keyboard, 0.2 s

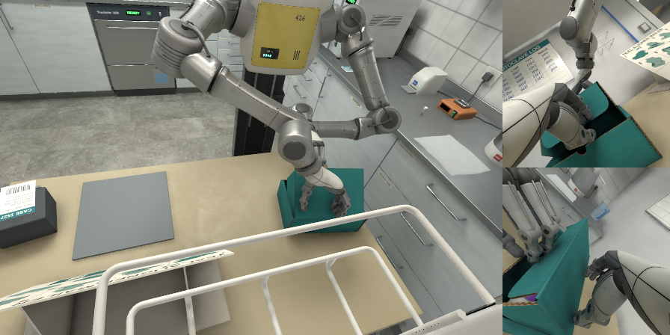R 259 574 422, 3 98 -21, 100 -3 -3, 72, tips 12 9 135, 24 96 136, 7 98 135, -11 100 131. L 249 578 551, 8 67 -74, -7 74 66, 19, tips 16 -33 134, 25 -68 135, 6 -68 135, -11 -68 131. Base. Camera 686, 9 72 69, 99 -12 0

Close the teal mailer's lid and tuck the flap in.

R> a1 r7 w17 z5 thumb 0 -2 -1 index 0 1 0 L> a1 f6 w3
